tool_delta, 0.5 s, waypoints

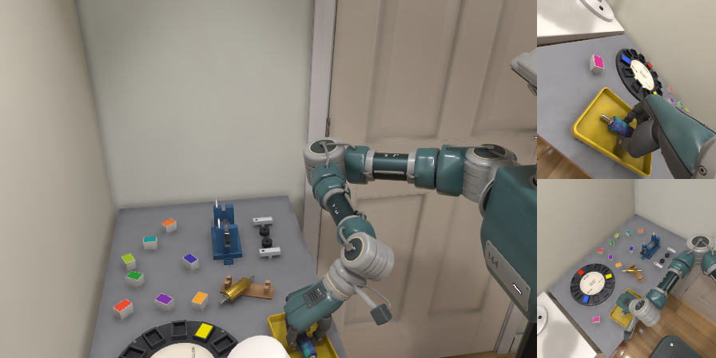R 72 731 626, -4 99 12, -96 -1 -29, 10, tips 15 29 124, 17 62 125, 6 45 62, -10 43 56, -22 42 51. Base. Camera 1610, 0 50 86, 100 -1 0

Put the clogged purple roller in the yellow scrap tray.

R500500498500500500506t500494500i498506500m500500500r500500500l500500500 B500500500
